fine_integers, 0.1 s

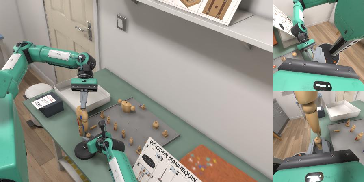R 400 178 913, -31 84 -44, 94 33 -3, 21. L 396 200 1087, -29 -76 -58, -93 36 -1, 0. Base. Camera 247 -639 1795, 34 73 -60, 92 -39 5
39974,17798,91265,-12323,-17160,-7348,2136,39599,19987,108664,12776,-18743,6725,0,0,0,0

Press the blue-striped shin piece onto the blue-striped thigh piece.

39609,19573,91211,-12674,-17552,-7233,0,39740,20151,107997,12783,-18637,6647,0,6,9,-2
